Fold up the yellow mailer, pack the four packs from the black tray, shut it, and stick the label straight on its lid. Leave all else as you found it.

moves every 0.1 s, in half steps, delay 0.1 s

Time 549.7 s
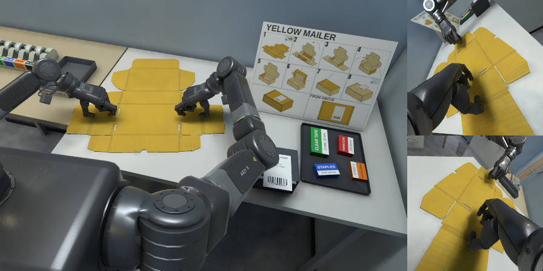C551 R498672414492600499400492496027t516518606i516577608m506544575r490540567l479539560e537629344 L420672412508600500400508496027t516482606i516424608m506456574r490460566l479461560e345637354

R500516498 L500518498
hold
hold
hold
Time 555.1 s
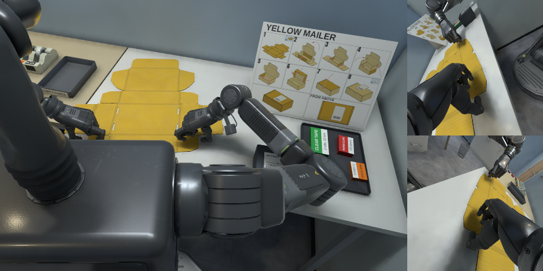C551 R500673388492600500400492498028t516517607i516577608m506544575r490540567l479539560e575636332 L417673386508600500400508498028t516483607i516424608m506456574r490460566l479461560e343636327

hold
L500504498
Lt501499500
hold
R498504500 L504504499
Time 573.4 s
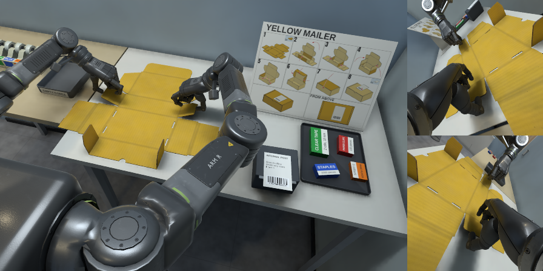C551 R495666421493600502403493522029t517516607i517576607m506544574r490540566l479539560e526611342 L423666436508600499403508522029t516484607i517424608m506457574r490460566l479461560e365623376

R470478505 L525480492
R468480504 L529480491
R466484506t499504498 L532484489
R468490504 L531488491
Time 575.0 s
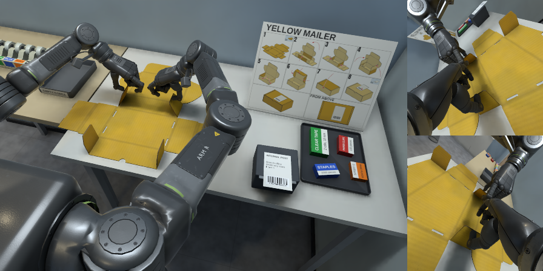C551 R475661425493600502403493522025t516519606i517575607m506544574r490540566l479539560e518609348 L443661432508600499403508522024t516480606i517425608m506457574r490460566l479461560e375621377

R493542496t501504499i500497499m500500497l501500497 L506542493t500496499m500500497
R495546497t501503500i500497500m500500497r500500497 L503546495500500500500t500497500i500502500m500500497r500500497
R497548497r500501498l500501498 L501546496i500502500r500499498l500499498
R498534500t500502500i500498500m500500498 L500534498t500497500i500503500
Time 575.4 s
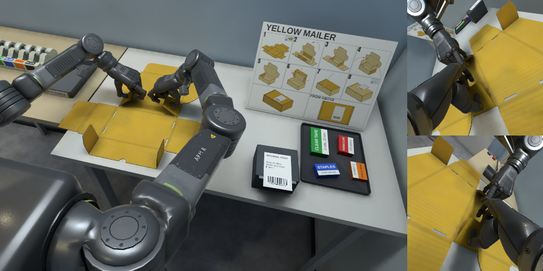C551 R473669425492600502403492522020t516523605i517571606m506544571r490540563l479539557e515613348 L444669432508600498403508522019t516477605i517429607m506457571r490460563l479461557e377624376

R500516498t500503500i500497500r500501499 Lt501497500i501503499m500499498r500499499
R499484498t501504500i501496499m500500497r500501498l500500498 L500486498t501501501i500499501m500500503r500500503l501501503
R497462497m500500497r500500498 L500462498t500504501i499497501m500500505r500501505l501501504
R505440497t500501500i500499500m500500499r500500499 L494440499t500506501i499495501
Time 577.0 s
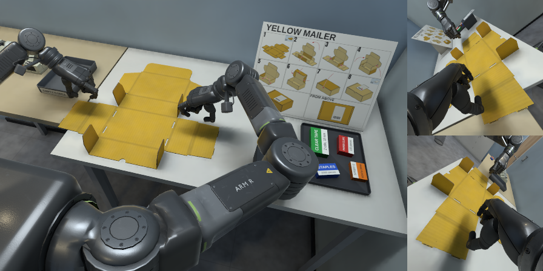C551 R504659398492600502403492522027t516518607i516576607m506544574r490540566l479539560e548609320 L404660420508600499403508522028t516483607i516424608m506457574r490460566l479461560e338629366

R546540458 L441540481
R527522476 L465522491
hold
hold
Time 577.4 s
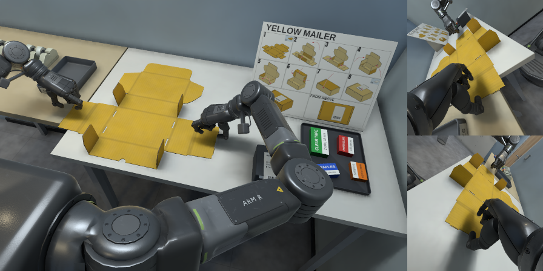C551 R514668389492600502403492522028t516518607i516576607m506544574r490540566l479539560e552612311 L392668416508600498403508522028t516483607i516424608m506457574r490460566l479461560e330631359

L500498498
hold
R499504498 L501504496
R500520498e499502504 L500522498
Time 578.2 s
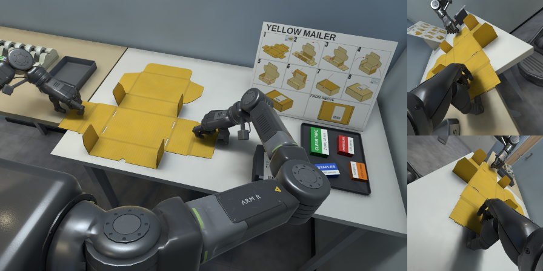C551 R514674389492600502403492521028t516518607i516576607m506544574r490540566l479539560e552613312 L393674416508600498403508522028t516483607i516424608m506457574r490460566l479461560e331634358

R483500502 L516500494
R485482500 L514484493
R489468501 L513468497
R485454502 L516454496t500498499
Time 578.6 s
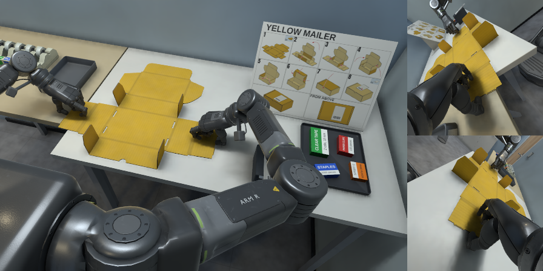C551 R512674390493600502403493522029t516516607i516576607m506544574r490540566l479539560e551614313 L395674416507600498403508522029t517484608i516424608m506457574r490460566l479461560e332634358

R479452503t499503498 L518452492t499497498
R472452503 L525454490e503484511
R466456506t499505497 L534458490t499496498
R459464506 L540464490t499495498
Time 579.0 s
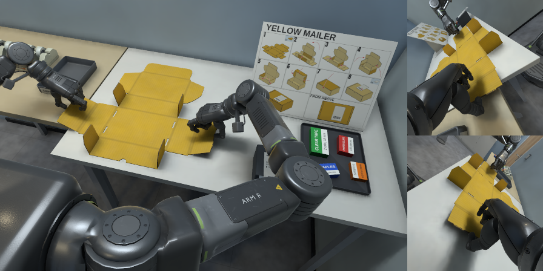C551 R509666391493600502403493522030t516515608i516576607m506544574r490540566l479539560e552611313 L397666415507600499403507521030t516485608i516424608m506457574r490460566l479461560e332632360

R453474507t499505497 L547472487t499495497
R452484509t500502499 L547484487t499496498
R456488510t500499500 L542488488t500501500
R459498506t500498501e491498518 L538498487
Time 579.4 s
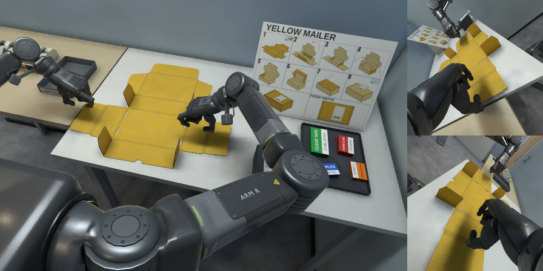C551 R501661392493600502403492521025t516520605i516576607m506544574r490540566l479539560e551610315 L405662414508600498403508522024t516480605i516424608m506457574r490460566l479461560e335631362

R461498507t500498501e491496518 L536496489t500503501
R461478507 L535478490
R457458508 L542460490
R454452509 L547454487
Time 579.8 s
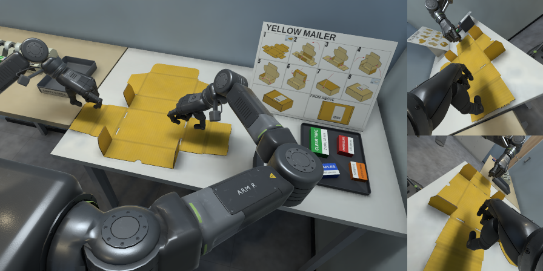C551 R494659394492600502403492521027t516518606i516576607m506544574r490540566l479539560e549610319 L413660412508600498403508522027t516482606i516424608m506457574r490460566l479461560e338632364

R448458509 L551458484
R441468512 L556466483
R439476513 L559474486
R437484513 L562484485
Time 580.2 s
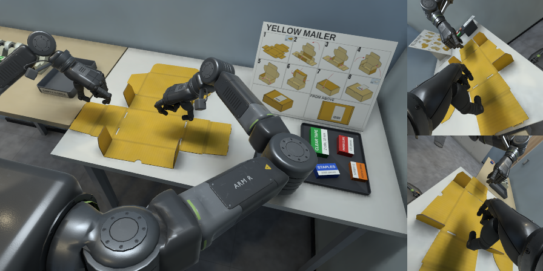C551 R484652396493600502403492522027t516518606i516576607m506544574r490540566l479539560e546607324 L423652409508600498403508522027t516483606i516424608m506457574r490460566l479461560e343630367

R437490511e473496534 L562492485
R442498510e474496530 L558500484
R452502509e477498525 L545502487
L525502492
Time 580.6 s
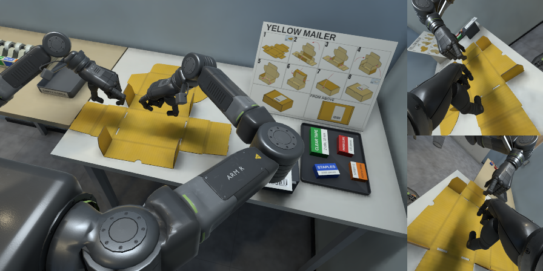C551 R472651399493600502403492521027t516518606i516576607m506544574r490540566l479539560e541606330 L434651407508600498403508522027t516483606i516424608m506457574r490460566l479461560e351630370

R496498499 L500498498
R522490493 L477490502
R545486487 L454484509
R567482482 L433482512
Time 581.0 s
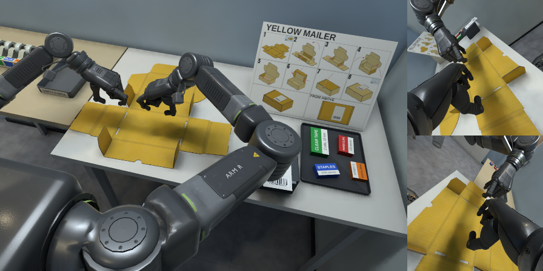C551 R473651399493600502403492522027t516518606i516576607m506544574r490540566l479539560e540606331 L434651407508600498403508522027t516483606i516424608m506457574r490460566l479461560e352630370

R580478479 L419478517
R582466480e533482461 L417466518
R564454483e526476471 L425454510t500499500i500501500
R527444492e510472492 L440442491
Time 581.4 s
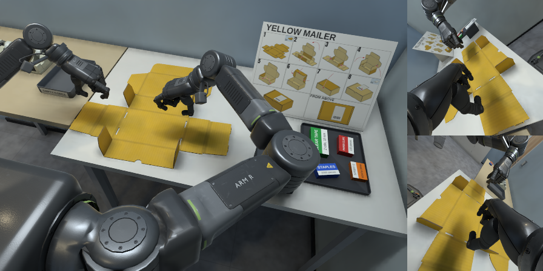C551 R487646395492600502403492522027t516518606i516576607m506544574r490540566l479539560e547605323 L419646410508600498403508522027t516483606i516424608m506457574r490460566l479461560e344628368

R479452503 L463448466
R428472515 L486466443t500497499i500503499m500500499r500500499l500500499
R396500521499500498500 L502492426500500502500t501497500i500503500m499500500l500500499e470504482
R383524522497500495500 L513512423501500504500i501503499m500500499
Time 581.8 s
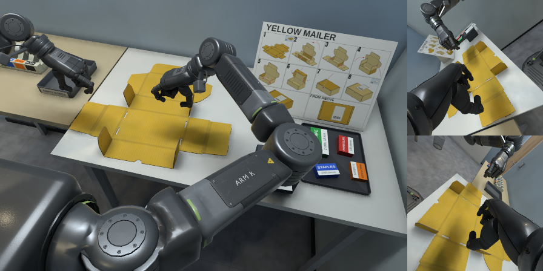C551 R482639396492600502403492521027t516518606i516576607m506544574r490540566l479539560e546601325 L413638403508600499403508522024t516481606i516426607m506457574r490460566l479461559e336625367

R385538520498500493500e443506562 L517522424500500508500t501501501i500501501m500500501l500500501
R392550518498500491500e440508557 L519530426502500509500t500500501r500500501l500500501
R405562515500500492500e440514551 L520538429502500509500t500498499i500503499m500500499r500500499l500500499
R430578509500500494500 L517548434502500507500t500498500i500504500m500500499r500500501l501500500
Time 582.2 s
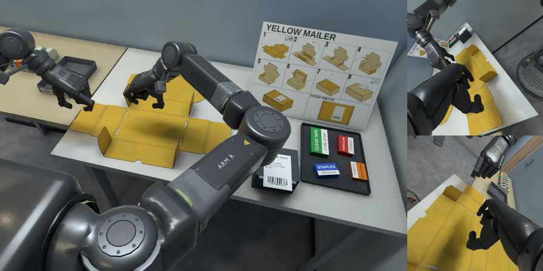C551 R460647400497600500402498521027t516518606i516576607m506544574r490540566l479539560e535602337 L416643389503600500402503522023t517480607i517427608m506457575r490460566l478461560e332627363

R458586504501500496500 L512554445i500501500
R484578500 L508548459500500502500t500496499i500503499r500499500l501500500
R496552499 L504532474t500497500i500502500m500500501
R502526499 L503514486t500498499i500503499m500500501r500500499
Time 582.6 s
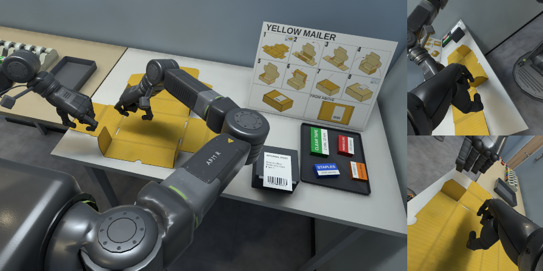C551 R453662402500600500402500521027t516518606i516576607m506544574r490540566l479539560e528609341 L418652380500600500402500522017t516476606i517431607m506457574r490460566l479461559e331632359

Lt500501501i500500501r500500501
Lt501500500i500501500r500500501
Lt501495499i501505499m500500498r500500498l500500499
Lt501500500i500501500m500499500r499500500l500500501
R511498497 L511498497t500500501i500499500m500500501
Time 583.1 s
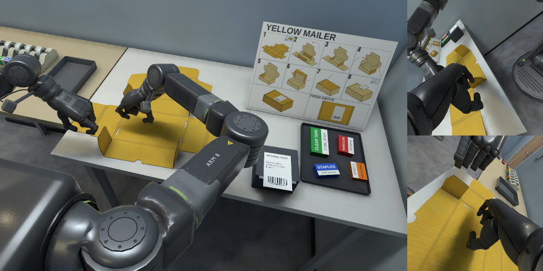C551 R453664402500600500402500521027t516518606i516576607m506544574r490540566l479539560e527611341 L418654379500600500402500522015t517475606i517433607m506457574r490460566l479461559e330633358

R521498497500498500500 L524498496500498500500t500501501m500500501r500500501l500500501
R536498497500496500500 L539498491500496500500
R546498497500494500500 L550498490500494500500
R548498498 L550498490
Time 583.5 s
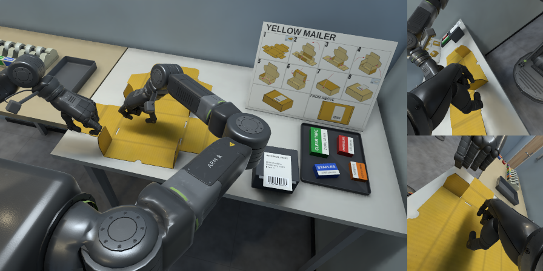C551 R456664402500600500402500520027t516518606i516576607m506544574r490540566l479539560e529611340 L422654379500600500402500521014t517474607i517432607m506457574r490460566l479461560e333634359

R540498496500496500500e518494488 L544498490500496500500
R524496496 L526498494
hold
R500498498
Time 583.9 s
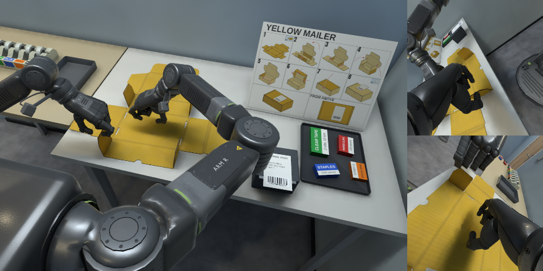C551 R464664401500600500402500518027t516518606i516576607m506544574r490540566l479539560e532610337 L430654377500600500402500518014t517474607i517432607m506457574r490460566l479461560e340635362

hold
hold
R517496496 L494496507500500498500t500502500i500498501
R541494492501500502500 L487496517t499503500i499497501
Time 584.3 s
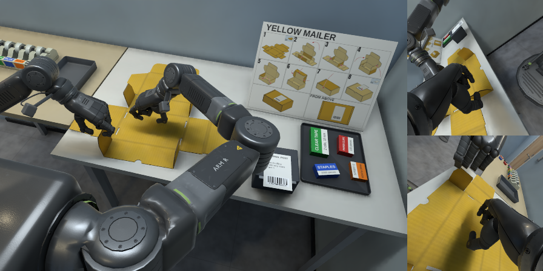C551 R464664401500600500402500518027t516518606i516576607m506544574r490540566l479539560e532610337 L430654377500600500402500518014t517474607i517432607m506457574r490460566l479461560e340635362

R573490488500500506500 L478494531499500496500t499504500i499496500
R595488483500500508500 L471494540500500494500
R612484483502500509500 L465494549498500491500t500505500i500496500
R617486480502500507500e546494448 L459498554498500491500t500503500i500498500
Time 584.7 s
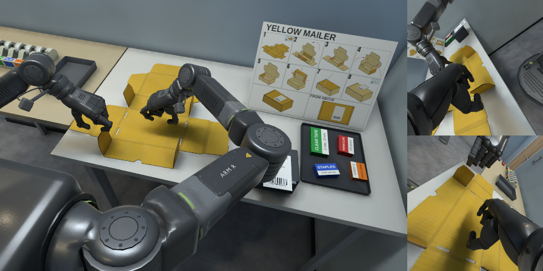C551 R475663400497600500402497518027t516518606i516576607m506544574r490540566l479539560e539611331 L427653383503600499402503518020t516477607i517429608m506457574r490460566l479461560e337634361

R620494481501500504500e541492451 L454508560t500504500i500496500
R621502479499500504500e534494455 L448520567501500496500
R617512478e526502461 L440536573500500498500
R615518478e521502466 L435546576
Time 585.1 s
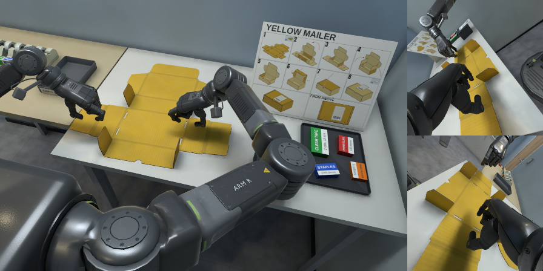C551 R498662396493600501402493517027t516518606i516576607m506544574r490540566l479539560e547610322 L419655394507600498402507518026t517482607i517425608m506457574r490460566l479461560e333633360

R613524479500500500500e516504471 L431556577
R606526480e510504478 L436556574
R579536483 L451554556
R549546488 L471550534
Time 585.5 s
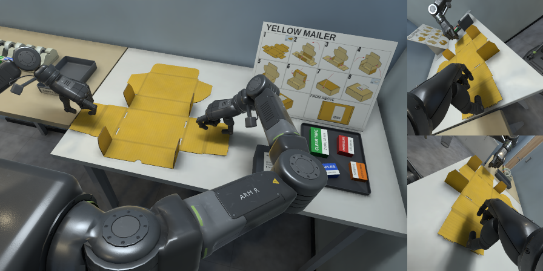C551 R519666393492600502402492518027t516518606i516576607m506544574r490540566l479539560e550611316 L406665409508600498402508518027t517482607i517424608m506457574r490460566l479461560e332633359

R518548494 L488542514
R504536499 L495528505
R498520500 L498514500
hold
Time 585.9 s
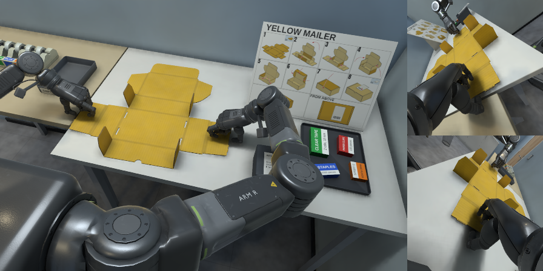C551 R526675392492600501402492517027t516518606i516576607m506544574r490540566l479539560e549614316 L403673413508600498402508518027t517482607i517424608m506457574r490460566l479461560e333635359

hold
hold
R492504498 L507496498
R488502499500500502500i500500501 L513496497499498498500
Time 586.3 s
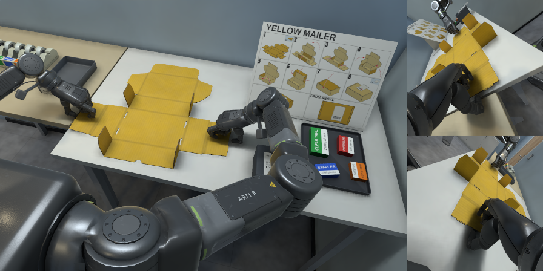C551 R526675392492600502402492518027t516518606i516576607m506544574r490540566l479539560e549614316 L403674413508600499402508518027t517482607i517424608m506457574r490460566l479461560e333635358

R484502500 L517496498
R483502502501500504500t501499500 L515498498499500496500
R485502500 L509498498500500498500
L505498497
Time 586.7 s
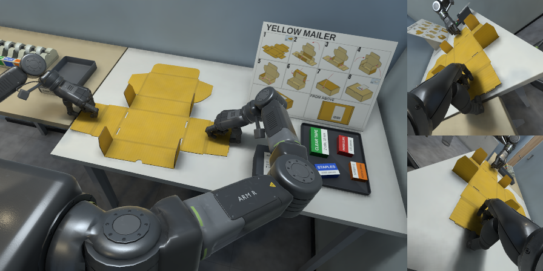C551 R524675392491600502402491518028t516517607i516576608m506544574r490540566l479539560e549615316 L405674413509600498402509517027t517483607i517424608m506457574r490460566l479461560e335636359

Rt500501500
Lt499499499
hold
R492502498t500502499 Lt499498499
L507496498
R494498499 L509494498
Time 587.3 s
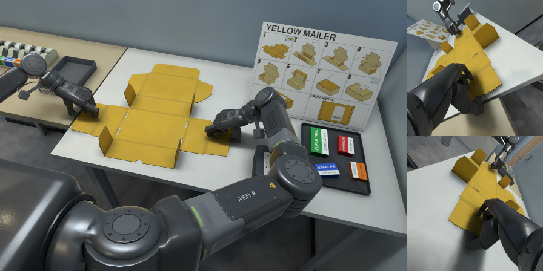C551 R524675392491600502402491518029t516516607i516576608m506544574r490540566l479539560e549615316 L405674413509600498402509517028t516483607i517424608m506457574r490460566l479461560e335636359

R494492499500500500500t500503499 L509492498
R494484499499500498500 L507488498501502502500t499497499
R492478500 L507486496
R490476499 L507484496
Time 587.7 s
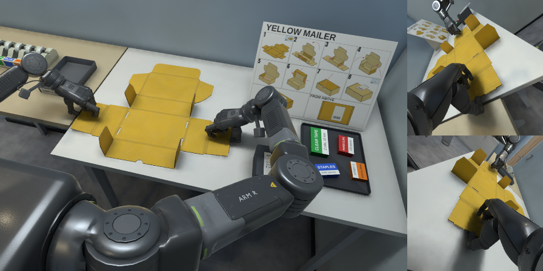C551 R524674392492600501402492518028t517517607i516576608m506544574r490540566l479539560e549614315 L406673413508600498402508517029t516484607i517424608m506457574r490460566l479461560e335636359

R490478499 L507484496t499496498
R490482499 L507486496t500496498
Rt499503498
R492494500 L505496497
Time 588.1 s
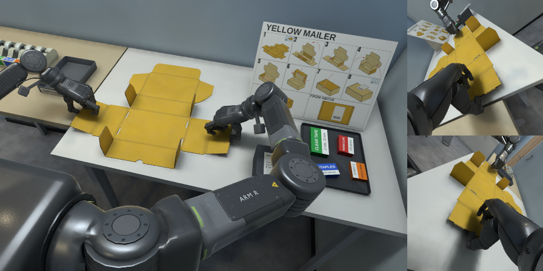C551 R523671392492600501402492518028t517517607i516576608m506544574r490540566l479539560e550613315 L407670413508600499402508518027t516483607i517424608m506457574r490460566l479461560e335635360

L505498497
hold
R490496499 L503498497
R478496498 L494498500
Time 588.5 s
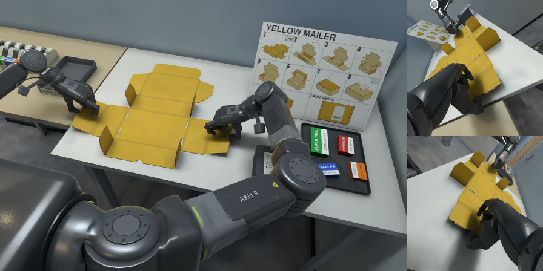C551 R523670392492600501402492518027t516518606i516576608m506544574r490540566l479539560e550613315 L407670413508600499402508518027t516482606i517424608m506457574r490460566l479461560e335634360

R466494497500502500500 L482496506500502500500
R453492496500504500500e505494495 L471494507500504500500
R449492497 L469494509
R447492497500504500500 L469494509500504500500
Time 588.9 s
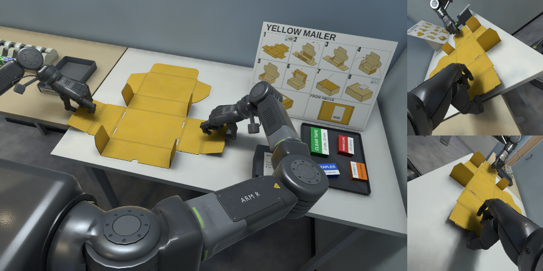C551 R519670391493600501402493520027t516518606i516576608m506544574r490540566l479539560e551612314 L403669414508600498402508519026t516482606i517424608m506457574r490460566l479461560e334634360

R448492495 L471492509500504500500
R452484496500504502500t499502499 L483484504
R457476499 L498476500500504500500t500499499
R458468504 L517468496
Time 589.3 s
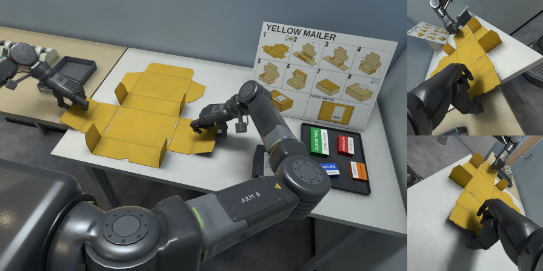C551 R511667391493600501403493522027t516518606i516576608m506544574r490540566l479539560e551612313 L397668416507600498402508521026t516482606i517424608m506457574r490460566l479461560e333632360

R457466506 L529466491
R453470507t500502500 L538470489
R449480508 L544478489
R448496509 L547494487t500499500
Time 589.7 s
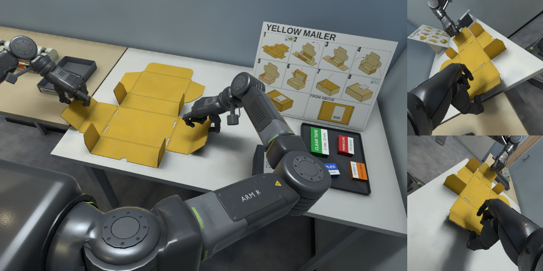C551 R505661392493600502403492522028t515517606i516576608m506544574r490540566l479539560e551610315 L402661415507600499403507522027t516482606i517424608m506457574r490460566l479461560e334631362

R450512508e489500520 L544510489
R461522507t501501500e490506514 L534520490
R474506506 L524508494t500501500
R472482503502500500500 L525482490500500498500
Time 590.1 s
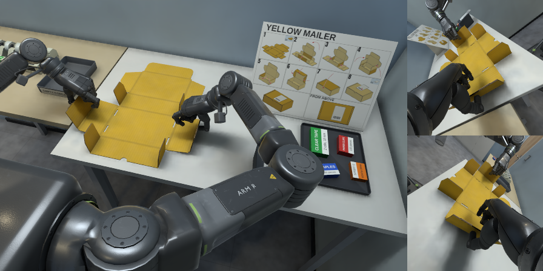C551 R498663394492600501403492522027t516518606i516576608m506544574r490540566l479539560e549610318 L409663414507600498403507522026t516481606i517424608m506457574r490460566l479461560e338632364

R465462501 L532462488
R455452507 L540452488
R452456509 L546456489e522482520
R459466508 L540468490e521486516
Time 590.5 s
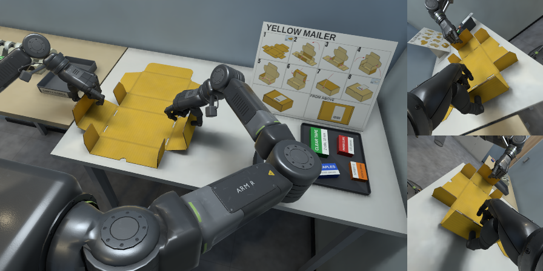C551 R491657395492600502403492522027t517518607i516576608m506544574r490540566l479539560e548609320 L416656412508600498403508522027t516483606i517424608m506457574r490460566l479461560e340631365

R467476506t499501499 L531478491
R466484506 L532484489
R461486507 L538486489
R461490507 L535490490
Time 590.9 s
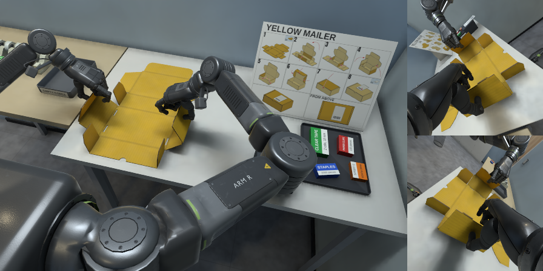C551 R485652396493600502403493522029t516516607i516576608m506544574r490541566l479539560e546607324 L422652411508600498403508522028t516484607i517424608m506457574r490459566l479461560e344629368

R467492508 L531494491t500498499
R463496507t500503499 L534498490
R456500510m500498499e481498524 L542500488
R450502510e479498528 L551502488t500498499
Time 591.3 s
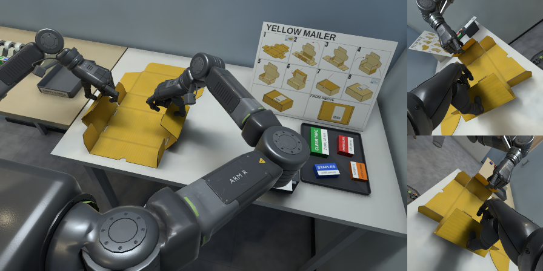C551 R478651398493600502403492522027t516518606i516576608m506544574r490540566l479539560e543606327 L429651409508600498403508522028t516483606i517424608m506456575r490460566l479461560e348629370

R452504510e477500525 L549504488
R467502506 L534504490t500499500
R489500501t499499500m500501500 L509500496
R518496494 L481494503
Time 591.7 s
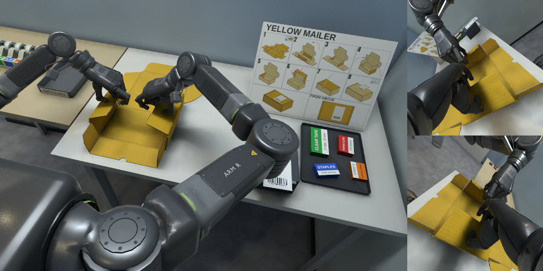C551 R470651400493600502403492522025t516520606i516576608m506543574r490540566l479539560e539606332 L437651408508600498403508522026t516481606i517424608m506456574r490460566l479461560e354629371

R538490489 L459488508t500501501
R558486484t500498500 L441486512
R564484483t500498500 L435486512t500502501
R553488487 L446490511
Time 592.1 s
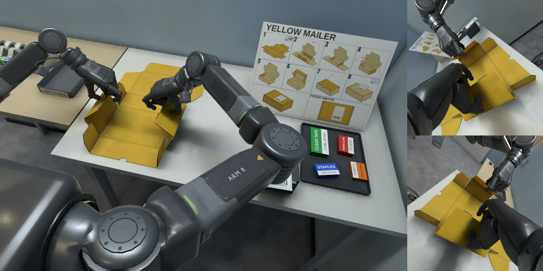C551 R478650398492600502403492522027t516518606i516576608m506544574r490540566l479539560e542606329 L429649409508600498403508522026t516481607i517424608m506457574r490460566l479461560e350629370

R538492489t500499500 L461492507t500501500
R535486490 L463488507
R542476488m500499501e517484482 L455474507m500500501
R535452490e514474487 L449450499t500499500
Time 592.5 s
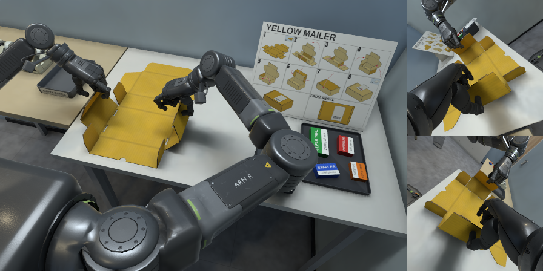C551 R486648396492600502403492522028t516517606i516576608m506544574r490540566l479539560e546605324 L421648411508600498403508522027t516483607i517424608m506457574r490460566l479461560e344628369

R514438493e506470500 L453434484
R461450507e485480525 L472448458t500496499i500503499m500500499r500500499l500500499
R413484517m500501500e465492549 L492478434t500494499i500505499m500500497r500500497l500500498
R380514525499500498500 L510502420499500504500t500498500i500502500m500499500r499500500l500500501
